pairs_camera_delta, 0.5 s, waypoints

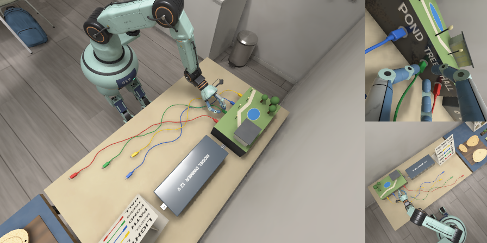R 217 -73 967, 65 75 10, -42 47 -78, 27, tips 0 -23 146, 17 10 146, -19 11 146. Base. Camera 880, 6 -45 -89

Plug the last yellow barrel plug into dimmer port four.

position x=-150 y=+52 z=-46 rotation rx=+0.5 ry=+14.0 rz=+27.2 grip=+1 thumb thumb_x=+0 thumb_y=+1 thumb_z=+0 index index_x=+2 index_y=+1 index_z=+0 middle middle_x=+0 middle_y=+0 middle_z=+0 | base forward=+0 left=+0 turn_left=+0.0
